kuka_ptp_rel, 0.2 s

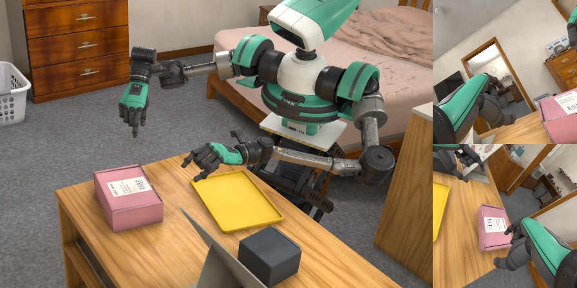R joints 75 50 -36 91 70 -86 2, 603 -271 1016, 0 0 -100, 90 43 0, 40, tips 15 9 124, 15 85 125, 6 44 74, -10 41 66, -22 39 59. L joints 72 34 -69 100 -15 -35 87, 673 -15 1002, 71 -41 -57, -57 15 -81, 39, tips 15 -10 124, 15 -84 125, 6 -44 74, -10 -41 66, -22 -39 60. Torso joints 196. Base. Camera 1579 638 1717, -73 -47 -49, -57 82 7

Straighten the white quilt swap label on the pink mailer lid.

END
